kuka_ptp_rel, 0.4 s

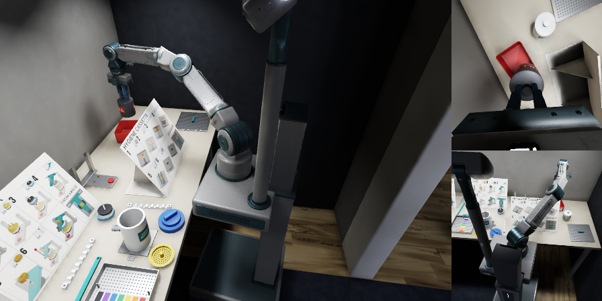R joints 38 58 57 48 -46 91 -84, 695 -211 274, 0 0 -100, -100 9 0, 21. Torso joints 591. Base. Camera -132 837 879, 21 -77 -61, -96 -28 1

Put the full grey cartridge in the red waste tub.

PTP_REL {A1 -0.49, A2 5.19, A3 -4.29, A4 -0.80, A5 0.27, A6 -5.74, A7 9.44}
GRIP(0.0)
